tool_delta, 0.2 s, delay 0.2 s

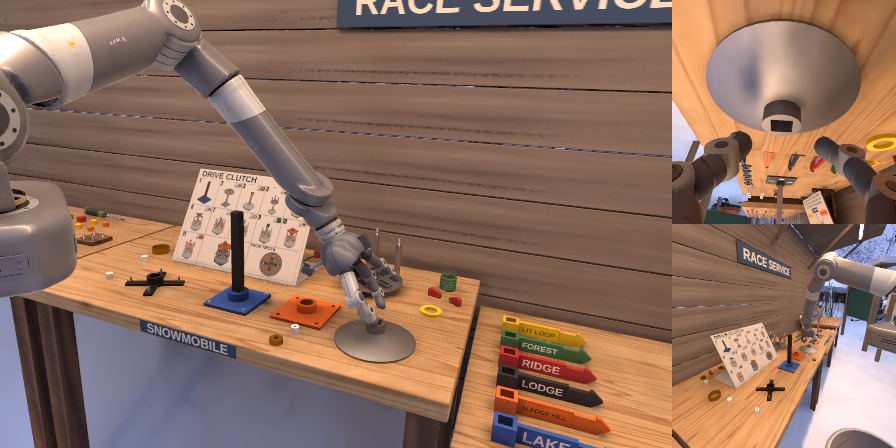R 102 421 861, 54 83 -16, 28 0 96, 60, tips 0 -43 176, 30 125 157, 0 40 178, -30 125 157. Base. Camera 496, 1 27 96, 100 -5 0

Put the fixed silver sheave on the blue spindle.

R509498514500500500489t500505500i500501499m500495500r500501499
